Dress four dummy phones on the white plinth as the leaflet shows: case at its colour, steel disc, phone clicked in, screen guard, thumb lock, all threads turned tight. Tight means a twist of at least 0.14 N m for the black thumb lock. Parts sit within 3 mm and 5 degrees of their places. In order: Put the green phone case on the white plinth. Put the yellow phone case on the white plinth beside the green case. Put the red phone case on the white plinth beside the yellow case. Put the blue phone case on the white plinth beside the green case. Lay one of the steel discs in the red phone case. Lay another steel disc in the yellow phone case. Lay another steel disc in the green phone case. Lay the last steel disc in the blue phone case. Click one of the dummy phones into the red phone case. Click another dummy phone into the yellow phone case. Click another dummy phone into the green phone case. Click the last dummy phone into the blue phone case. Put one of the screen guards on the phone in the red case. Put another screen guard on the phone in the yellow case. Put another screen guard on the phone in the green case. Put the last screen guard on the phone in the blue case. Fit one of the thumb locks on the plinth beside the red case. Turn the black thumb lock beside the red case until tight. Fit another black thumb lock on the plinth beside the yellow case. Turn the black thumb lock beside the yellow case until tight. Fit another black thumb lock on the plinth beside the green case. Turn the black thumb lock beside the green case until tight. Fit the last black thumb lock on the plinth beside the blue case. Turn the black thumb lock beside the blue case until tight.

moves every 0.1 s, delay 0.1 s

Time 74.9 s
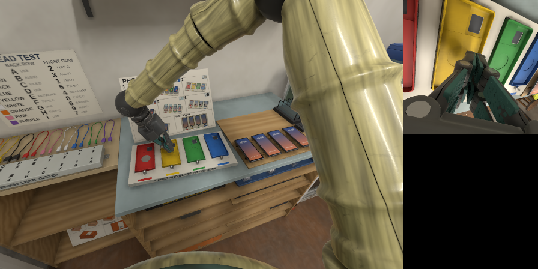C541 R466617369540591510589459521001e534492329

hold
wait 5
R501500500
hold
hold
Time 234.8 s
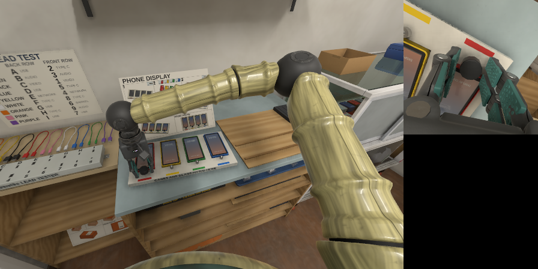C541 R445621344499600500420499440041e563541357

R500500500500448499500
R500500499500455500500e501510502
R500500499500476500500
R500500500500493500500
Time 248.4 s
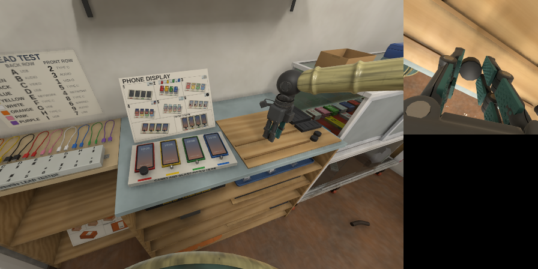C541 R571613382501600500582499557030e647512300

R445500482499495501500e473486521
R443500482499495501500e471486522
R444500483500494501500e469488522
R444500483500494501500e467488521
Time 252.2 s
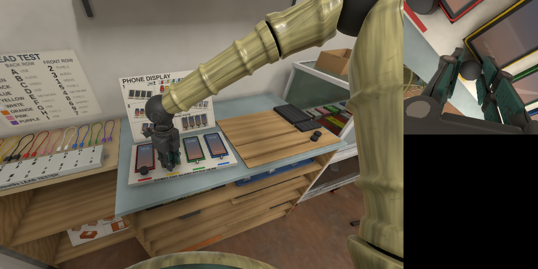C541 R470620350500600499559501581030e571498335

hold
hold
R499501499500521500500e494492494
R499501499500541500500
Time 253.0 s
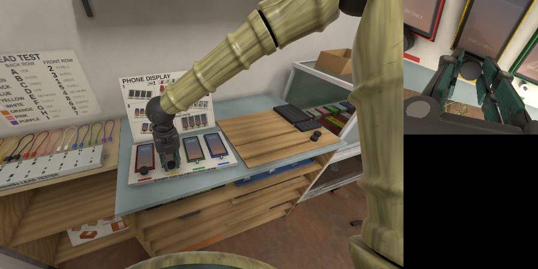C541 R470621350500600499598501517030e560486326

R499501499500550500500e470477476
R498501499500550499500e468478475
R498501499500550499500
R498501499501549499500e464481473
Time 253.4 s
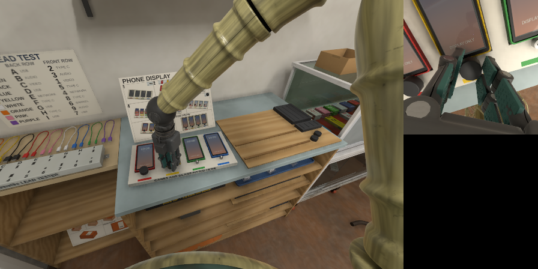C541 R470621350499600499584500446030e547476316

R498501499501550499500
R498501499500547500500
R498501499500529500500e479492485
R498500499500511500500
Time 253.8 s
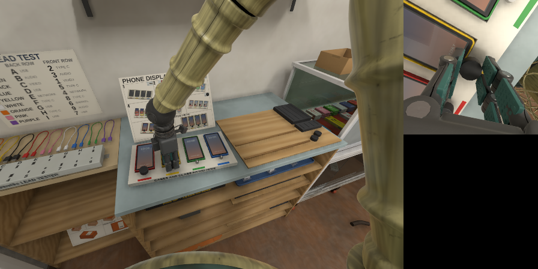C541 R471621350500600499530499405030e535471306

R498500499500502500500
hold
R499500500500500500500
hold
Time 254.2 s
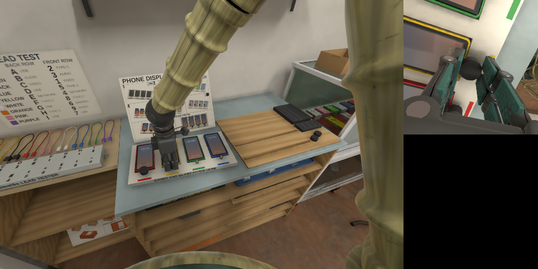C541 R471621350500600499526499404030e535471306

hold
hold
R500500500500500500500
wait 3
R500500500500500500511
hold
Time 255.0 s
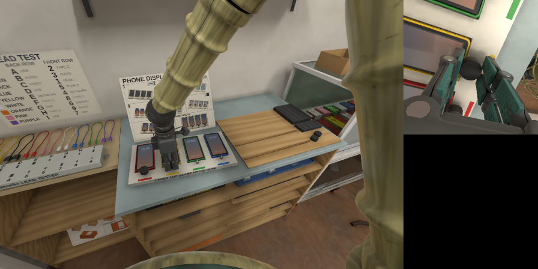C541 R471621350500600499526499403030e535471306

hold
hold
hold
R499500499500485500500
R498500499500463500500e525510520
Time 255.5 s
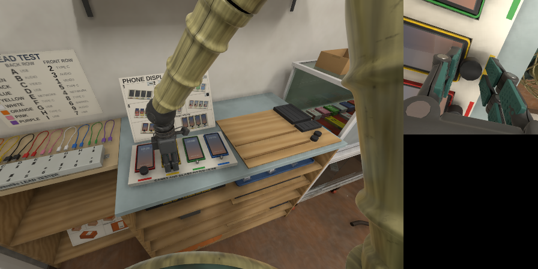C541 R471621350500600499528499404041e536471307

R499501500500449500500
R500501501500445501500e538520530
R500500500500445500500
R500500500500445500500e536524529
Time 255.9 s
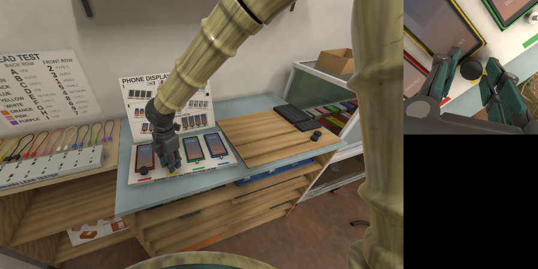C541 R470621350500600499586500449041e551479319

R500500500500446500500
R500500500500446500500e533528527
R500500499500445500500
R500500500500445500500e527530523
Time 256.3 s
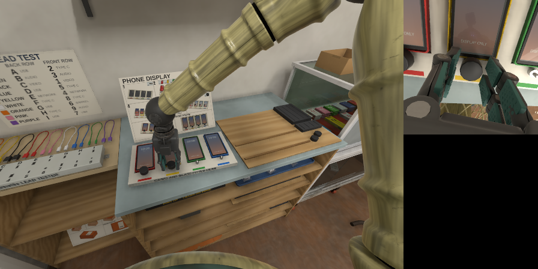C541 R470621350500600500596500528041e565491330

R500500500500445500500
R500501500500445500500e521529519
R499500499500446500500
R499500500500445500500e517528516
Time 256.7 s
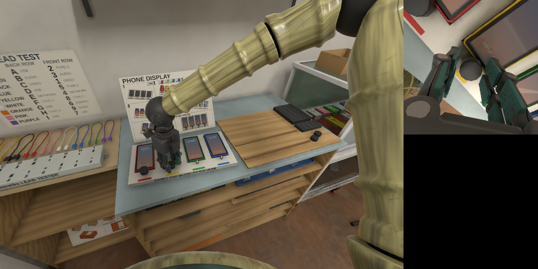C541 R470621350500600500545501590041e574502338

R500500500500445500500
R500501500500446500500e515527514
R500500499500445500500
R500500500500446500500e511525511
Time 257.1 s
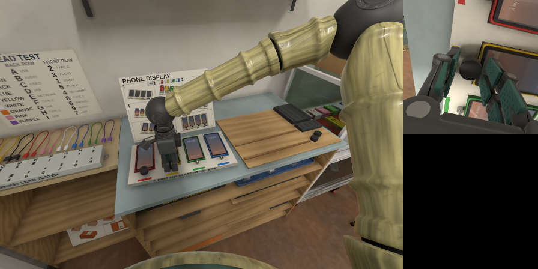C541 R470621350500600499465500594041e581514344

R500500500500446500500
R500501500500447500500e508523509
R500500500500448500500
R500500499500447500500e507521508
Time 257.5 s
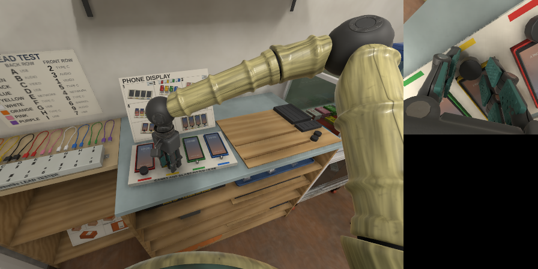C541 R470621350500600499408500540041e585523348

R499500499500448500500
R499501500500448500500e505520507
R500500500500447500500
R500500500500448500500e505518505
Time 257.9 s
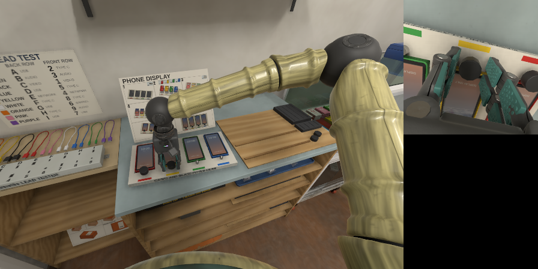C541 R470621350500600499407499463041e587531350

R500500500500448500500
R500501500500448500500e503517505
R500500500500453500500
R500500499500472500500e501510503
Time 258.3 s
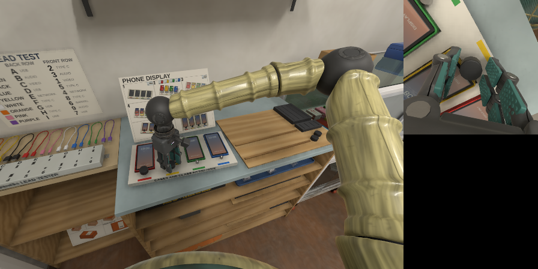C541 R470621350499600499459499409041e589537352

R499499500500490500500
R499500500
hold
R500500499500501500484
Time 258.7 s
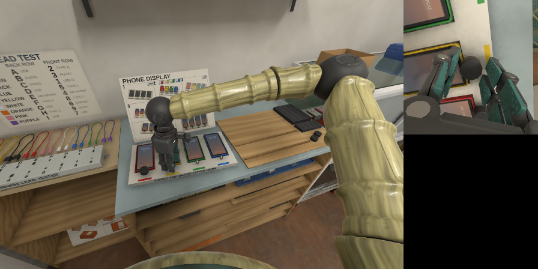C541 R470621350499600499475499403041e589539353

hold
hold
hold
hold
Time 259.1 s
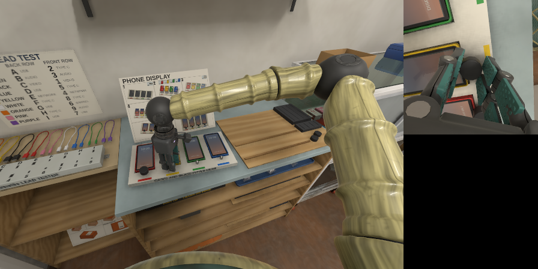C541 R470621350499600499475499403030e589539352

hold
R500500500500521500500
R500500500500543500500e496486496
R500500499500552499500e496486496
R500500499500552500500e496486496
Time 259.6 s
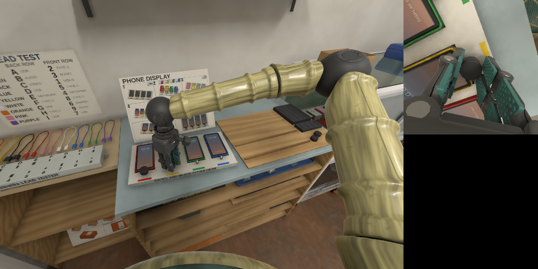C541 R470621350499600499438499421030e588534351

R500500499500552500500e495484495
R499500499500552499500e494483495
R499500499500552499500
R499500499500553500500e494481494
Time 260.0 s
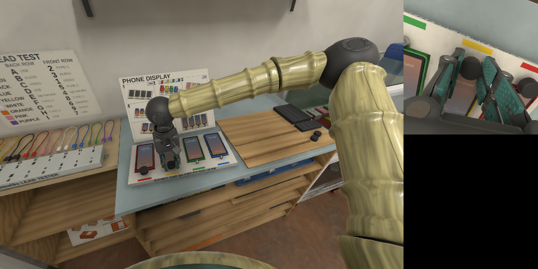C541 R470621350500600499401500488030e586526349

R499500499500553500500
R499500499500553500500e492481493
R499500499500552499500
R499500499500553500500e490479491
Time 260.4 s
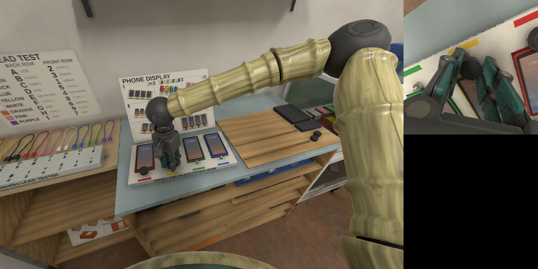C541 R470621350499600499421500562030e582518346

R499500499500555500500e490479491
R499500500500555500500e488478490
R499500500500555499500e486475488
R499500500500555499500
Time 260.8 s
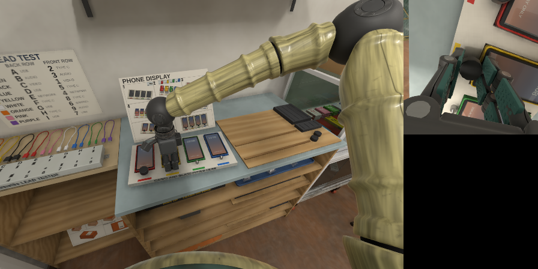C541 R470621350499600499491501600030e578509341

R499500500500555500500e483474486
R499500500500554500500e483475486
R499500500500555500500e480474484
R499500500500555500500
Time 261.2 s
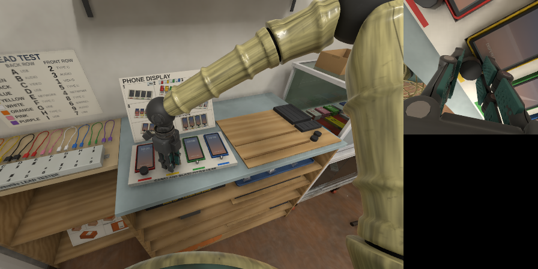C541 R470621350499600499567501574030e570497335

R499500500500555500500e475472479
R499500500500555499500e473473478
R499500500500555500500
R499500500500554500500e469474475
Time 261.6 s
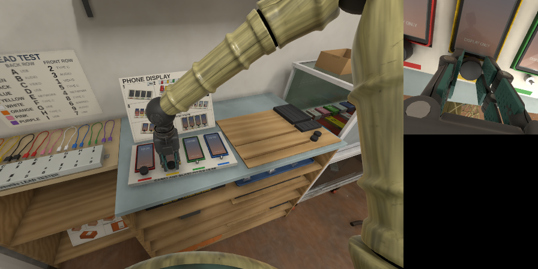C541 R470621350500600499600501501030e559485325

R499499499500554499500e467476474
R499499499500555499500
R499499499500555499500e462478471
R498499499500555499500
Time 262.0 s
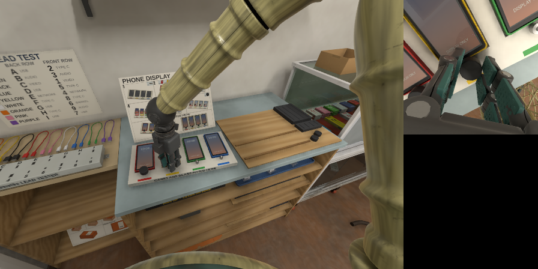C541 R470621350499600499569500428030e545475313

R498499499500543499500e469487477
R499499499500520499500
R499499499500505500500
hold
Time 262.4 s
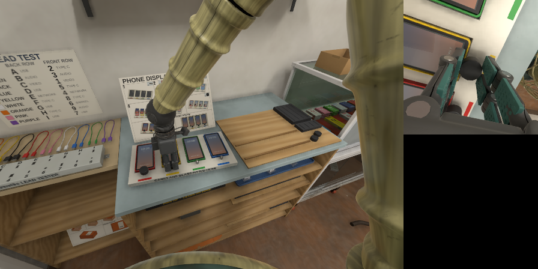C541 R471621350500600499526499404030e537472307

hold
R498499499500499500511
hold
hold
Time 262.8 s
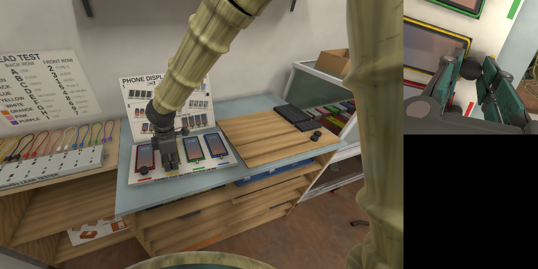C541 R470621350500600500526500404036e536472307

R500500500
R501500500500488500500
R501500500500466500500e524510519
R500500500500450500500
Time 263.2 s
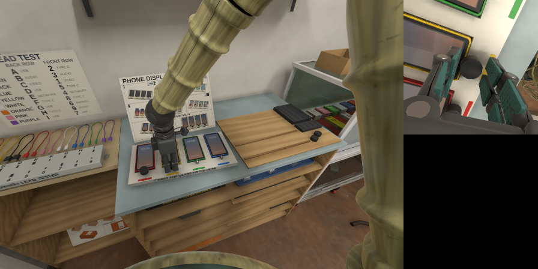C541 R470621350500600500540500408041e541473311

R501501501500446500500e537521530
R500500500500445500500
R500500500500445500500e536526529
R500500500500445500500
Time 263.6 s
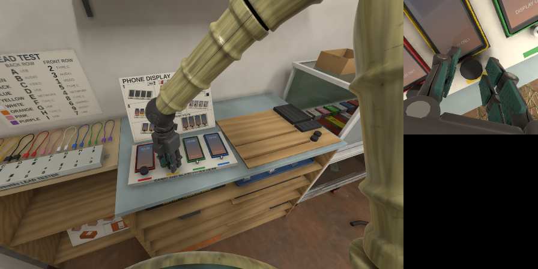C541 R470621350500600500594500465041e557483323

R500501500500445500500e530529525
R500500500500445500500
R500500500500446500500e525529522
R500500500500445500500
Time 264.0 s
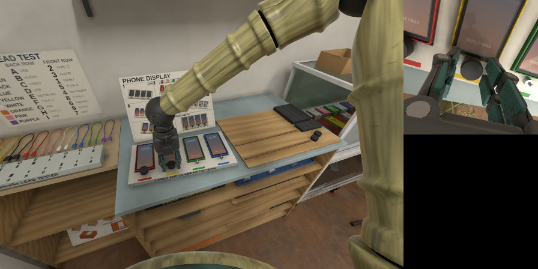C541 R470621350500600500589500545041e569495333

R500501500500445500500e521530520
R500501499500446500500
R500500500500446500500e516528515
R499500500500445500500
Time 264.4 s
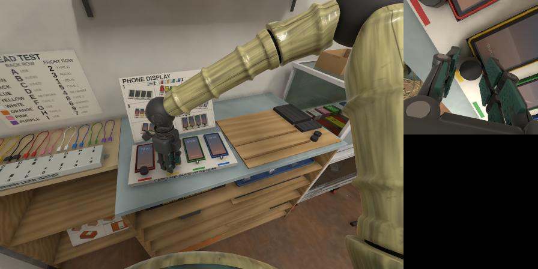C541 R470621350499600500528501596041e577507340

R499500500500445500500e513527513
R500500500500446500500
R500501499500447500500e510524511
R500500499500448500500
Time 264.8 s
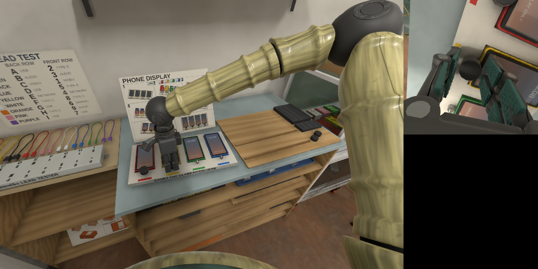C541 R470621350500600499449500586041e582517345

R500500500500448500500e508520508
R500500500500447500500e507522508
R500501500500448500500e506522508
R499500500500448500500
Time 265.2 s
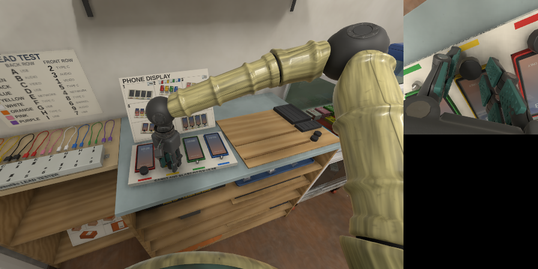C541 R470621350500600499403500524041e586526349

R499500500500448500500e504518506
R500500499500448500500
R501500500500448500500e505518505
R500500500500447500500
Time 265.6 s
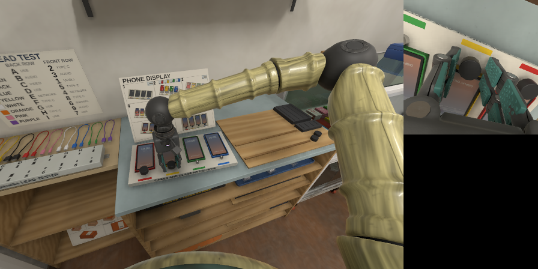C541 R470620350500600499414499449041e588533351

R499500500500448500500e503517505
R499500500500451500500
R500501500500467500500e502510503
hold
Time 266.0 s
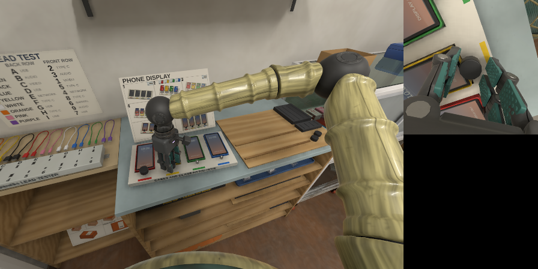C541 R470621350500600500470499405041e589539352

R500500499500498500500
hold
R500500500500500500484
hold
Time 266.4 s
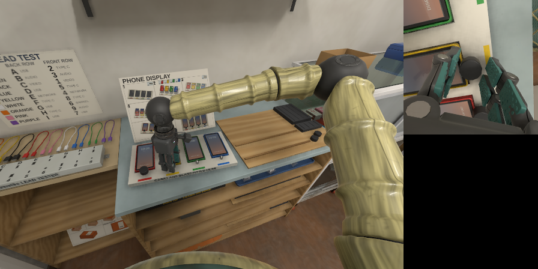C541 R470621350500600500475499403040e589539353

hold
hold
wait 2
R499500500500522500500e498495499
R499500500500544500500
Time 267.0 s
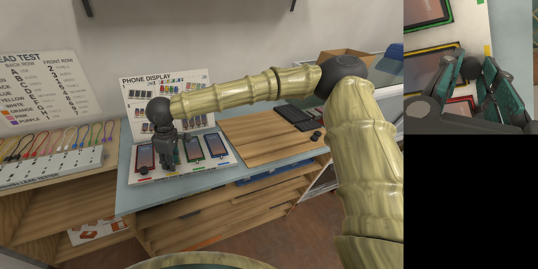C541 R470621350499600499472499404030e589539352

R499500500500552500500e496485496
R500500500500552500500e496487496
R500500500500552500500e496485495
R499500500500552500500e495483495
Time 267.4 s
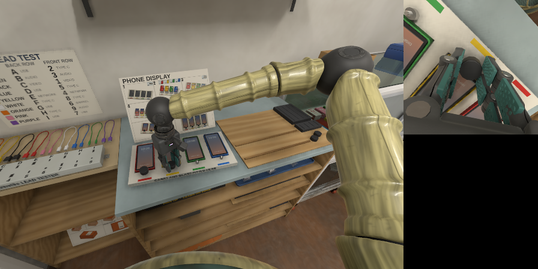C541 R470621350499600499413499451030e587532350

R499500499500552500500e495483495
R499500499500553500500e494482494
R499500500500552500500e494482493
R499500499500552500500e493481493
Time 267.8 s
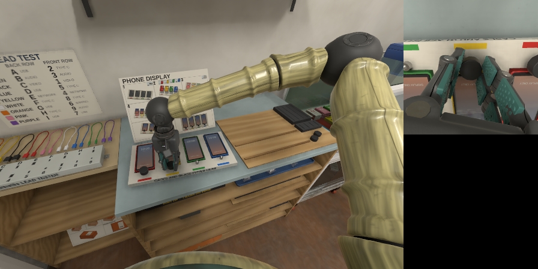C541 R470621350500600499404500526030e585524348

R499499500500553500500e492480493
R499499500500552500500
R499499500500553500500e490477490
R499499500500554499500e489478490
